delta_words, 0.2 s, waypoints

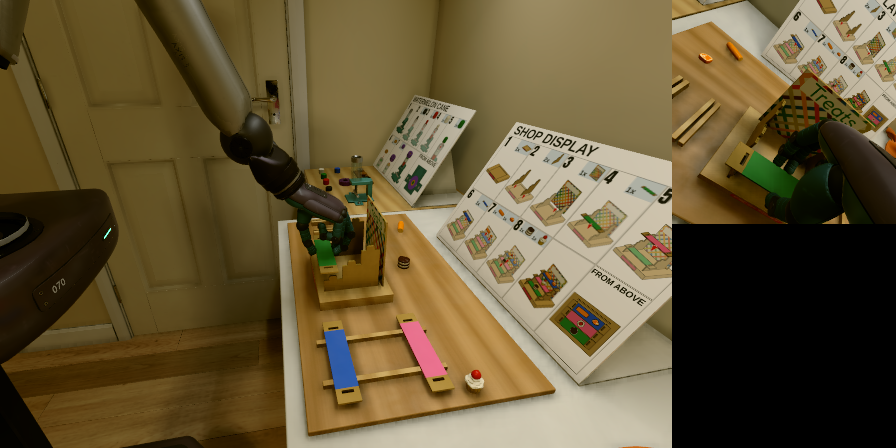R -23 315 536, 0 100 0, 99 0 17, 27, tips 15 25 124, 24 68 126, 7 68 125, -10 41 63, -21 40 57. Base. Camera 392, 0 45 90, 100 0 0

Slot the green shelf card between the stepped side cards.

R down 1 tipaway 0 close 15t500503499i500499500m500498499r500500500l500500500 B500500500
